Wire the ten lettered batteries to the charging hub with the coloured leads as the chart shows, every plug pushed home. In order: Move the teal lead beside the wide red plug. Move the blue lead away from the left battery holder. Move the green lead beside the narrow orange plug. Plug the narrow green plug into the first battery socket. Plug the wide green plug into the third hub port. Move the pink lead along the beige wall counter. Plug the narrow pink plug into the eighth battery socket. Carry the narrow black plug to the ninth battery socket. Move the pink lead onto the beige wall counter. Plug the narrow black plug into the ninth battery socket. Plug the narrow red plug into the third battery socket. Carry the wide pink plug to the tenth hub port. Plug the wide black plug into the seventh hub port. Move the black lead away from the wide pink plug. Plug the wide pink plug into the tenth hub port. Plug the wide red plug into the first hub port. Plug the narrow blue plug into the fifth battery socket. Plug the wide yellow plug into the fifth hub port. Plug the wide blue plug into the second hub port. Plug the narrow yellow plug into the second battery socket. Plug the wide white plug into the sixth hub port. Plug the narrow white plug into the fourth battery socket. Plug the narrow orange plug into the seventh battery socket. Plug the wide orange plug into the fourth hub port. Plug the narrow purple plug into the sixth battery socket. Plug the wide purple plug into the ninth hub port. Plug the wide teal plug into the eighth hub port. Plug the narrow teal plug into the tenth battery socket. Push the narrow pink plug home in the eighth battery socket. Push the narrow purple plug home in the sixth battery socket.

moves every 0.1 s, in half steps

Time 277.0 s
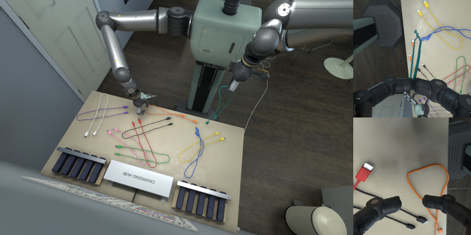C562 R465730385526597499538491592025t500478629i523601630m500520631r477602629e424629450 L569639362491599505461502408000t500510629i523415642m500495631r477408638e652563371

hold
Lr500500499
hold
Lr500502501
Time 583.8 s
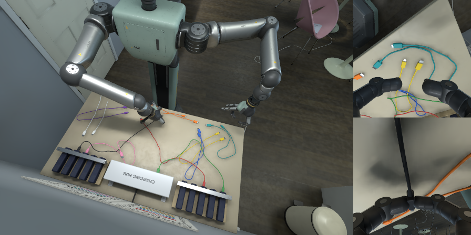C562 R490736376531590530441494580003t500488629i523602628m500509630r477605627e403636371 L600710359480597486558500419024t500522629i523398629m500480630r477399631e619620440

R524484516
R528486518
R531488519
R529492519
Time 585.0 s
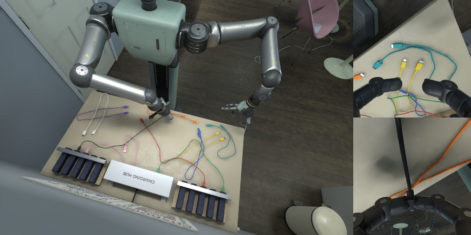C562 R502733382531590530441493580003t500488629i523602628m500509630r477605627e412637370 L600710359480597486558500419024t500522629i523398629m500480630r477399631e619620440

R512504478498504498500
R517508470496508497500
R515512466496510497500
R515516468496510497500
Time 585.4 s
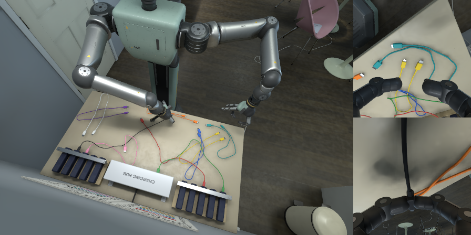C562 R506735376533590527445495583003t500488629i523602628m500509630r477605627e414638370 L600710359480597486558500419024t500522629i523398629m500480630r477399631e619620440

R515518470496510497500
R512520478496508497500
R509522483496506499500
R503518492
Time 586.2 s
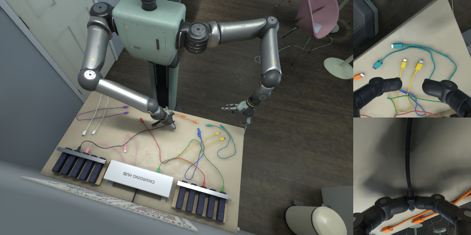C562 R509742370536591522451498587003t500488629i523603628m500509630r477605627e417643371 L600710359480597486558500419024t500522629i523398629m500480630r477399631e619620440

hold
hold
hold
Rt500497501i500499502m500505501r500497502
Rt500493501m500510501
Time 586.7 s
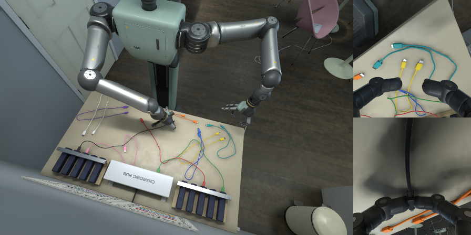C562 R509742370536591522451498587005t500487629i523603628m500510630r477603628e417643371 L600710359480597486558500419024t500522629i523398629m500480630r477399631e619620440

Rt500488501m500516500r500498502
Rt500485501i500499501m500517499
Rt500492500m500508500
Rt500497499m500501500
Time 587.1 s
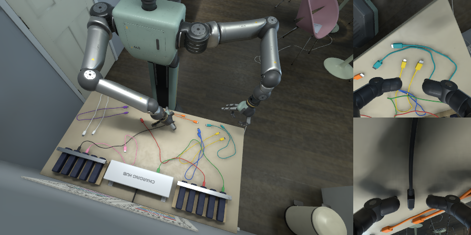C562 R509742370536591522450498587031t500475629i523603629m500524630r477603629e417643371 L600710359480597486558500419024t500522629i523398629m500480630r477399631e619620440

hold
Rt500501500
hold
Ri500499500
hold
R497500504
R497500504i500500499
R497500506i500497501
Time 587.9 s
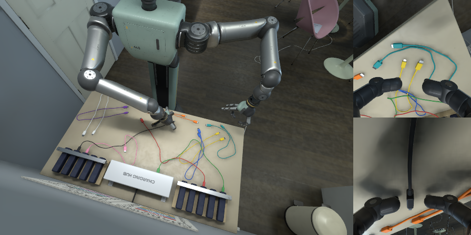C562 R508742370535591522450498587029t500476629i523601631m500523630r477603629e417642371 L600710359480597486558500419024t500522629i523398629m500480630r477399631e619620440

R497500506
R497500508i500498500e498496500
R497502508i500499499
R497502508i500501498
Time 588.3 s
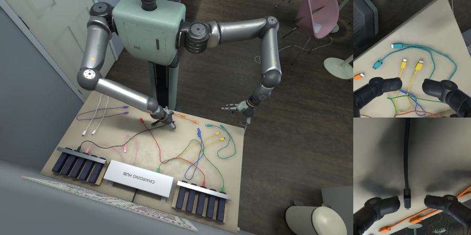C562 R508742371535591523450497587029t500476629i523598633m500523630r477603629e417642370 L600710359480597486558500419024t500522629i523398629m500480630r477399631e619620440

R497502508i500503496
Ri500505494
Ri500507493
Ri500505494
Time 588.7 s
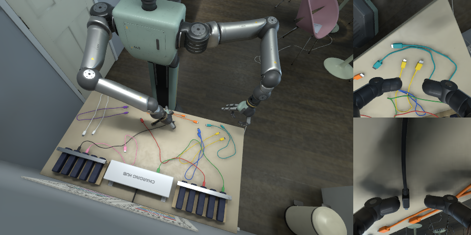C562 R508742371535591523450498587029t500476629i523599632m500523630r477603629e416642370 L600710359480597486558500419024t500522629i523398629m500480630r477399631e619620440

Ri500506493
R499494504498502498500i500505493
R502484502500504498500i500506492
R507478493500504498500i500507492
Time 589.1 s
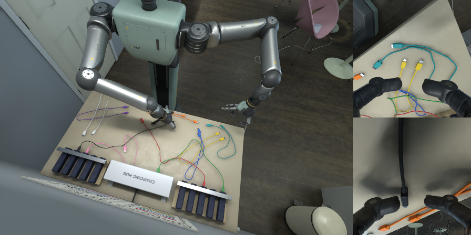C562 R508740371536591522452498588029t500476629i523601630m500523630r477603629e415641370 L600710359480597486558500419024t500522629i523398629m500480630r477399631e619620440

R513480482i500503497
R514488476i500501499
R512498476
R507506483i500501499
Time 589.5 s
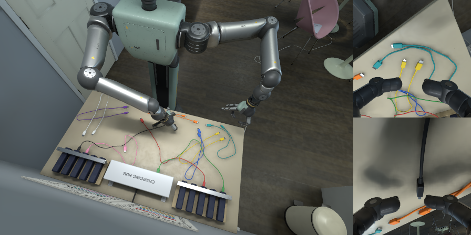C562 R511738366537590522452498588029t500476629i523601631m500523630r477603629e419640370 L600710359480597486558500419024t500522629i523398629m500480630r477399631e619620440

R501510494
R498510500
R497506504i500503497
R497504506
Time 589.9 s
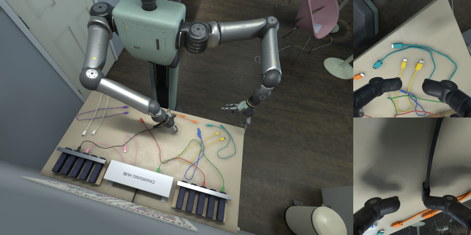C562 R511740365537590522452498588028t500476629i523600631m500522629r477603629e420641370 L600710359480597486558500419024t500522629i523398629m500480630r477399631e619620440

R495502507m500500502
R495502509m500501503
R494502513
R492502515m500504504
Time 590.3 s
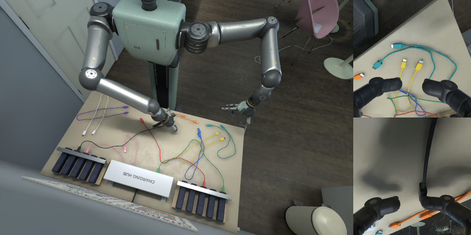C562 R511740366537590522452498588025t500476629i523600631m500518628r477603629e419641370 L600710359480597486558500419024t500522629i523398629m500480630r477399631e619620440

R492504515
R494506513m500507505
R494506511m500507505
R495506507m500507505
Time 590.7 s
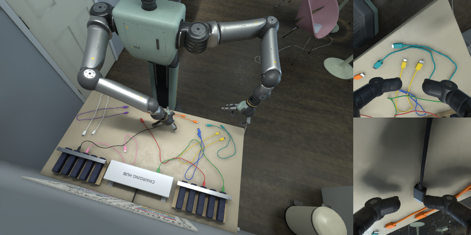C562 R509740369537590522452498588029t500476629i523600631m500523632r477603629e417642370 L600710359480597486558500419024t500522629i523398629m500480630r477399631e619620440

Rm500501501
Rm500498498
hold
hold
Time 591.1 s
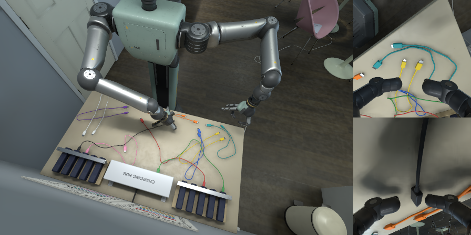C562 R509741369537590522452498588030t500476629i523600631m500523632r477603629e417642370 L600710359480597486558500419024t500522629i523398629m500480630r477399631e619620440

hold
hold
hold
R498502510504502503500
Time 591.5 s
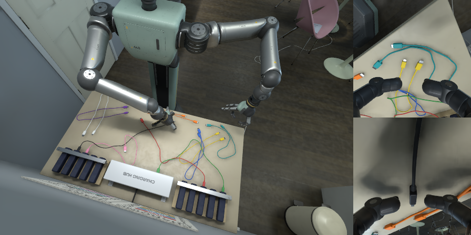C562 R509741369537590522452498588029t500476629i523600631m500523631r477603629e417642370 L600710359480597486558500419024t500522629i523398629m500480630r477399631e619620440

R498506516507504505500
R498506516505504505500
R496504512
R496502512
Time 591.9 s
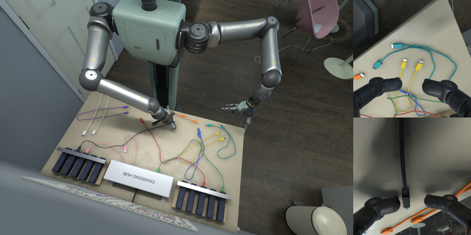C562 R509742372535591524454493589029t500476629i523600631m500523631r477603629e418643371 L600710359480597486558500419024t500522629i523398629m500480630r477399631e619620440

R494498511
R495496509
R496494510
R496492510
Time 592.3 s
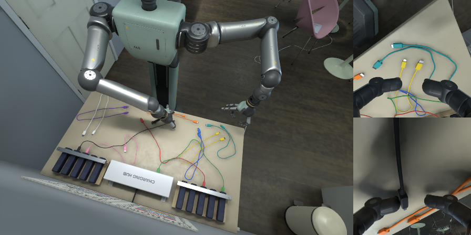C562 R508742373535591524455494589029t500476629i523600631m500523631r477603629e417643371 L600710359480597486558500419024t500522629i523398629m500480630r477399631e619620440

R496492510
R495492509
R494494511
R494494511
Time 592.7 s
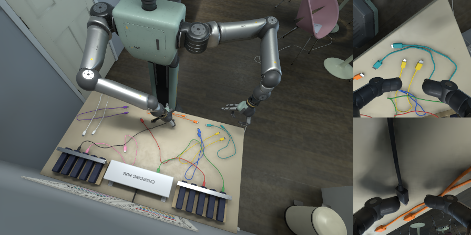C562 R508740375535591524454494589029t500476629i523600631m500523631r477603629e415642371 L600710359480597486558500419024t500522629i523398629m500480630r477399631e619620440

R496496510
hold
hold
hold
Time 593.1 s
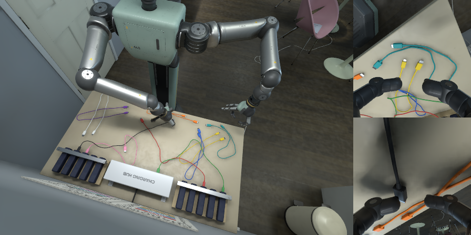C562 R507740376535591524455494589029t500476629i523600631m500523631r477603629e415642371 L600710359480597486558500419024t500522629i523398629m500480630r477399631e619620440

R496500497500496498500t500503500i500502498m500496500
R497500491500492498500t500504500m500495500
R498502488500494500500t500504500m500495500
R498504490t500504500i500503497m500495500
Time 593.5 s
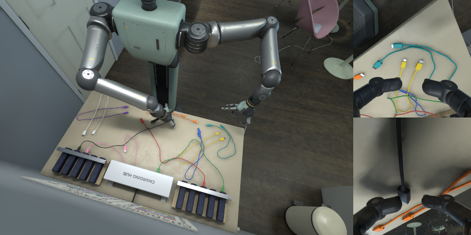C562 R507741374534590526451493587023t500479629i523599632m500519631r477603629e416642371 L600710359480597486558500419024t500522629i523398629m500480630r477399631e619620440

R497506491t500501500
R495508493t500501498i500502498m500495497r500498501
R494506497i500501499r500496503
R496504499t500503498i500500499m500494497r500495504
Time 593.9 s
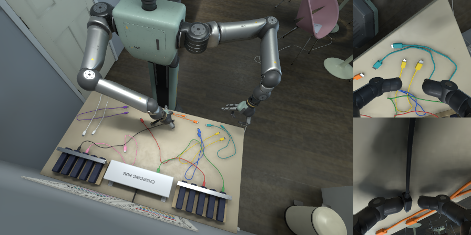C562 R506742372534590526451493587016t500480628i523598633m500514629r477600631e416643371 L600710359480597486558500419024t500522629i523398629m500480630r477399631e619620440

Rt500500501i500504496m500502502r500502498
R497500506t500500501m500500501r500503498
R497500508t500501501m500504502r500504497
R495500507t500502501
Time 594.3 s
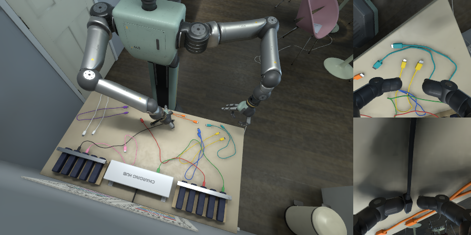C562 R506742373534590526451493587015t500481628i523598633m500514630r477603629e416643371 L600710359480597486558500419024t500522629i523398629m500480630r477399631e619620440

R495500509i500505495
R496500510i500506494
hold
Ri500506494
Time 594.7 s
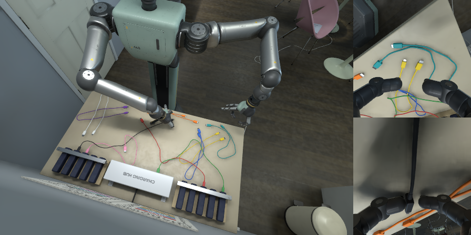C562 R506743374534590526451493587015t500483629i523599632m500515630r477603629e415643371 L600710359480597486558500419024t500522629i523398629m500480630r477399631e619620440

Ri500506494
Ri500506493
Ri500506493
Ri500503497
R504498501500512500500i500502498
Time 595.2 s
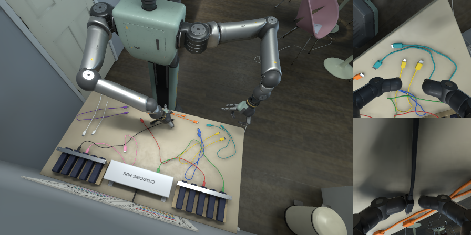C562 R506743374534590526452493588015t500483629i523601630m500516630r477603629e415643371 L600710359480597486558500419024t500522629i523398629m500480630r477399631e619620440

R508498501500524500500i500501499
R508500501498518500500
R506498499
R505498497500502500500i500499501
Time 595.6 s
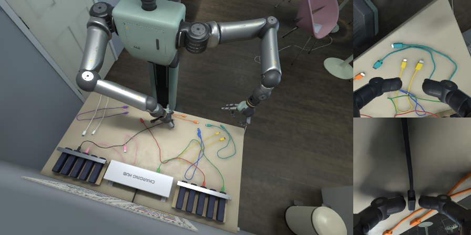C562 R508743373537591522462494592015t500483629i523601631m500516630r477603629e414645371 L600710359480597486558500419024t500522629i523398629m500480630r477399631e619620440

R503498496i500502497
R501496496i500502498
R501494494i500504496
R501492494i500504496
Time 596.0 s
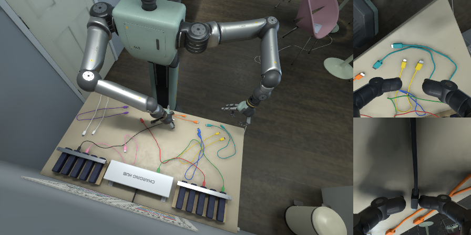C562 R508742372537590522462493592015t500483629i523600632m500516630r477603629e415645371 L600710359480597486558500419024t500522629i523398629m500480630r477399631e619620440

R501492494
R501492494
R501494494
R503496494
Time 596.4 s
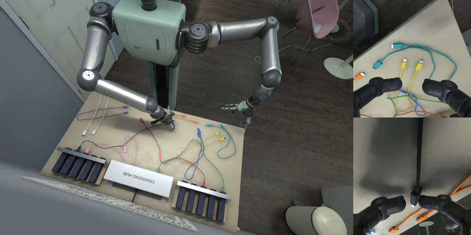C562 R509741370537590522462493592015t500483629i523600631m500516630r477603629e415644371 L600710359480597486558500419024t500522629i523398629m500480630r477399631e619620440

R503496494
hold
hold
hold
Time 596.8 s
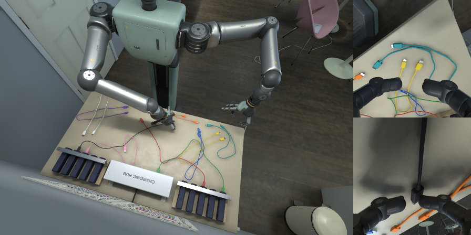C562 R509741369537590522462493592015t500483629i523600631m500516630r477603629e416643371 L600710359480597486558500419024t500522629i523398629m500480630r477399631e619620440

R498500500498502498500
R499502496496504497500
R499504496
R497504495
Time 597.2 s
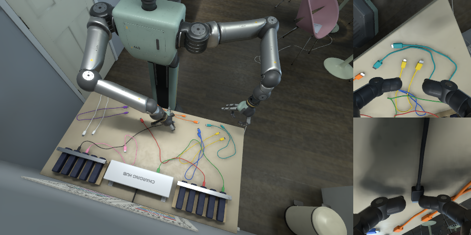C562 R509741368538590520464495593015t500483629i523600631m500516630r477603629e415644371 L600710359480597486558500419024t500522629i523398629m500480630r477399631e619620440

R498502498
Rm500500501
hold
R498498502
R498496502
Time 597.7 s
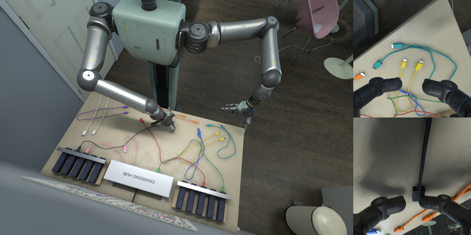C562 R509741367538590520464495593015t500483629i523600631m500516630r477603629e415644371 L600710359480597486558500419024t500522629i523398629m500480630r477399631e619620440

R498494502m500499501
hold
R500496502
hold
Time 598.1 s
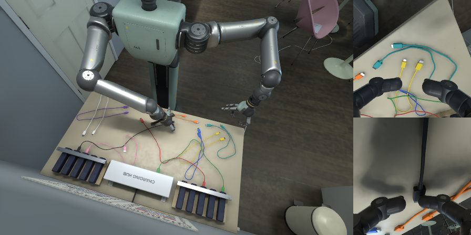C562 R509741367538590520464495593015t500483629i523600631m500515631r477603629e415644371 L600710359480597486558500419024t500522629i523398629m500480630r477399631e619620440

hold
hold
R498500502502504500500t500502500i500502498m500498500
R498502502502508500500t500502499m500497498
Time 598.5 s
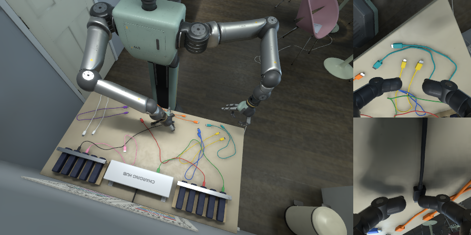C562 R509741367538590520466494594013t500484629i523600632m500514631r477603629e415644371 L600710359480597486558500419024t500522629i523398629m500480630r477399631e619620440

R497504504t500505497i500500499m500491495r500497502
Rt500502500i500503497m500499500r500499500
R495500505t500503499i500502498m500495498r500498501
R493498507t500499501i500505496m500503502r500502498
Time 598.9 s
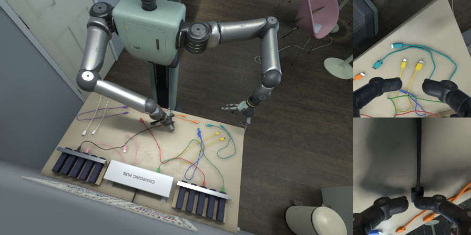C562 R509741368538590519467494594006t500486628i523598633m500510629r477601630e414645371 L600710359480597486558500419024t500522629i523398629m500480630r477399631e619620440

R493498507t500500501i500502498r500501499
R493500507i500503497m500503502
R495500507i500504496r500501500
R495500509i500503498
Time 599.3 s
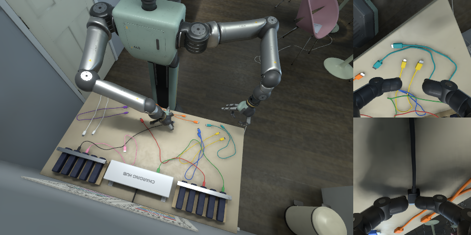C562 R508741369539590519467494594007t500486629i523598633m500511629r477603629e413645371 L600710359480597486558500419024t500522629i523398629m500480630r477399631e619620440

R497502508i500502498m500502502
R497504506i500504496m500503502
R497504506
R497506506m500504503
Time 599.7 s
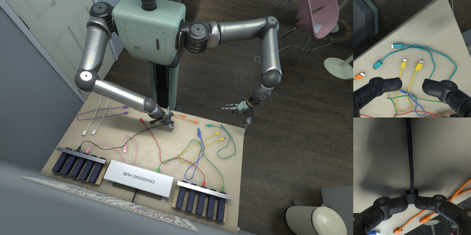C562 R507742369539590519467494594007t500486629i523602630m500510629r477602629e412645371 L600710359480597486558500419024t500522629i523398629m500480630r477399631e619620440

R497508506
R497510506m500505504
hold
Rm500506505
hold
Rm500507506
Rt500499499m500509506
Rt500498499m500510507
Rm500511507
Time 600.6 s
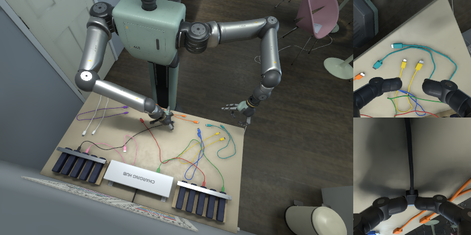C562 R507742369539590519467494594008t500485628i523602629m500510628r477602629e413645371 L600710359480597486558500419024t500522629i523398629m500480630r477399631e619620440

Rt500499500m500512508
Rm500513508
Rm500514508
Rm500514509
Rm500515509
Rm500515509
Rm500516509
hold
Rm500517510
R497508508m500518510
R496506510
